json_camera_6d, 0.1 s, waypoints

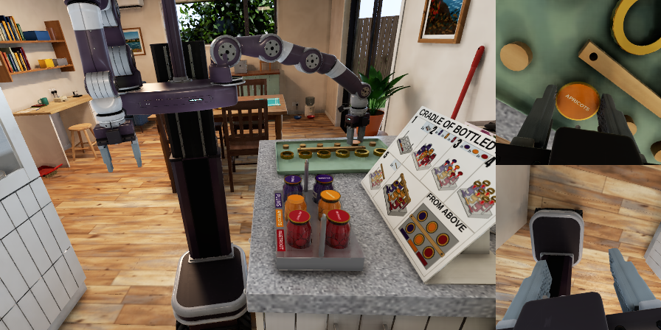R -358 -2 773, 6 90 43, -94 19 -27, 68. L 486 -111 1206, 7 90 43, -92 22 -32, 49. Base. Camera 480, -6 -90 -43
{"right": {"position": [-0.358, -0.002, 0.773], "rotation": [0.328, 0.393, -0.859, -0.943, 0.194, -0.272], "gripper": 0.068}, "left": {"position": [0.486, -0.111, 1.206], "rotation": [0.382, 0.373, -0.846, -0.922, 0.222, -0.318], "gripper": 0.049}, "base": [0.000, 0.000, 0.000]}

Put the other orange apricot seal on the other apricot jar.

{"right": {"position": [-0.358, -0.002, 0.773], "rotation": [0.329, 0.397, -0.857, -0.942, 0.197, -0.270], "gripper": 0.068}, "left": {"position": [0.485, -0.129, 1.197], "rotation": [0.390, 0.374, -0.841, -0.918, 0.228, -0.324], "gripper": 0.046}, "base": [0.000, 0.001, -0.001]}
